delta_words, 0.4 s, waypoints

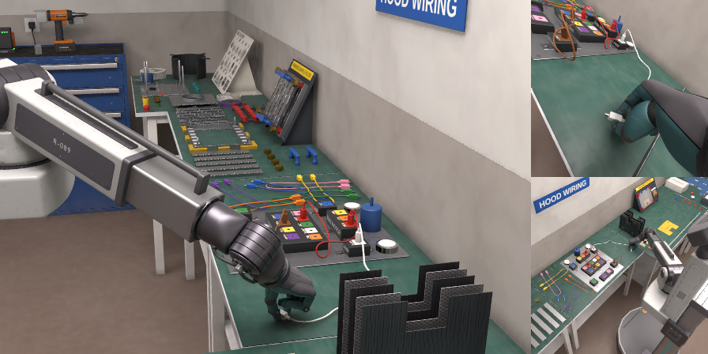R 31 664 1126, -14 97 18, 78 0 63, 0, tips 14 38 121, 16 63 122, 6 34 78, -8 29 70, -17 31 63. Base. Camera 678, 0 33 95, 100 0 0

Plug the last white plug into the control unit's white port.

R down 2 tipaway 6 cw 8 tipleft 4t503503499i500496499m500500500r500500499l501500501 B500500500
